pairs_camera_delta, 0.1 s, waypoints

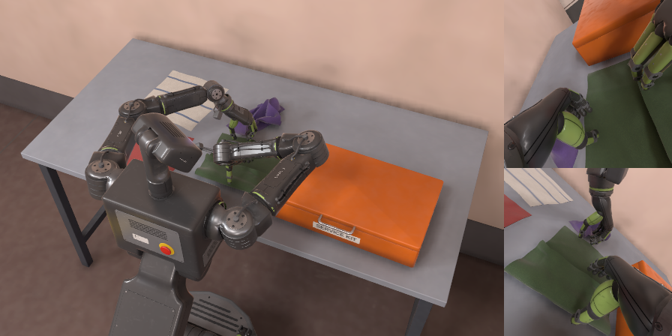R -57 5 2027, 3 65 76, 38 -71 60, 90, tips 15 -6 125, 21 99 125, 4 99 126, -13 100 121, -27 97 106. L -38 -116 2156, -4 72 69, -100 -3 -2, 35, tips 15 -21 125, 21 -72 125, 4 -72 125, -12 -72 121, -28 -75 109. Base. Camera 1562, -2 -67 -74

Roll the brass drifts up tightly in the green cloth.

R: position x=-4 y=+9 z=+5 rotation rx=+0.2 ry=+0.2 rz=+0.0 thumb thumb_x=+0 thumb_y=+0 thumb_z=+0 index index_x=+0 index_y=+0 index_z=+0 middle middle_x=+0 middle_y=+0 middle_z=+0 ring ring_x=+0 ring_y=-1 ring_z=+0 little little_x=+0 little_y=+2 little_z=-1 | L: position x=+10 y=+11 z=+6 rotation rx=+0.7 ry=+2.7 rz=+2.1 grip=+1 thumb thumb_x=+0 thumb_y=+0 thumb_z=+0 index index_x=+0 index_y=-1 index_z=+0 middle middle_x=+0 middle_y=-1 middle_z=+1 ring ring_x=+0 ring_y=+0 ring_z=+0 little little_x=+0 little_y=+1 little_z=+0 | base forward=+0 left=+0 turn_left=+0.0
